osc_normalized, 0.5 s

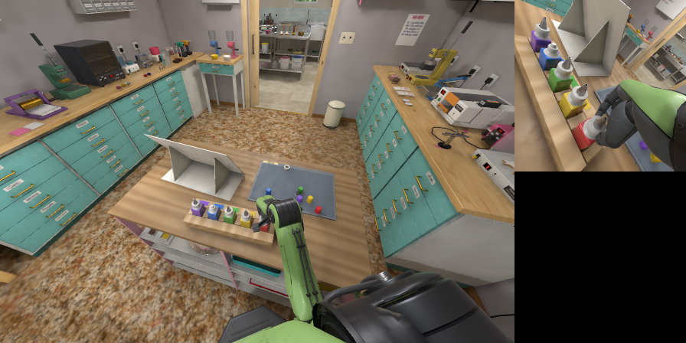R 436 -145 115, 0 0 -100, 100 3 0, 12, tips 4 27 124, 20 65 126, 7 45 69, -10 42 61. Base. Head -17 46. Camera 127 -24 709, 66 -21 -72, -30 -95 0

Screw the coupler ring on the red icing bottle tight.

[0.000, 0.000, 0.000, 0.000, 0.000, 0.000, 0.63, -0.011, -0.109, 0.019, -0.022, 0.105, 0.024, 0.000, 0.000, 0.000, 0.000, 0.000, 0.000, 0.000, 0.000, 0.000, 0.000, 0.000]
